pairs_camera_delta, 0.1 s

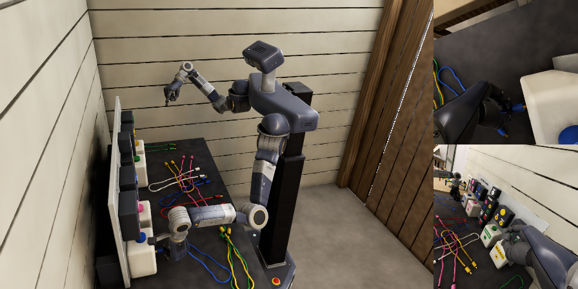R -248 -230 1725, -6 98 18, -59 11 -80, 0, tips 33 78 94, 29 110 121, 6 41 64, -10 38 59, -22 37 54. L -193 405 1179, -48 22 85, -38 -92 2, 6, tips 15 -36 125, 24 -56 125, 6 -58 126, -10 -40 66, -21 -39 59. Base. Camera 1014, 2 -86 -51

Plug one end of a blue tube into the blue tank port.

R: position x=+0 y=+0 z=+0 thumb thumb_x=+0 thumb_y=+0 thumb_z=+1 index index_x=+0 index_y=+0 index_z=+0 middle middle_x=+0 middle_y=+0 middle_z=+0 ring ring_x=+0 ring_y=+0 ring_z=+0 little little_x=+0 little_y=+0 little_z=+0 | L: position x=+0 y=+0 z=+0 grip=-6 thumb thumb_x=+0 thumb_y=+1 thumb_z=+0 index index_x=+0 index_y=+5 index_z=+0 middle middle_x=+0 middle_y=+7 middle_z=-1 ring ring_x=+0 ring_y=+0 ring_z=+0 little little_x=+0 little_y=+0 little_z=+0 | base forward=+0 left=+0 turn_left=+0.0
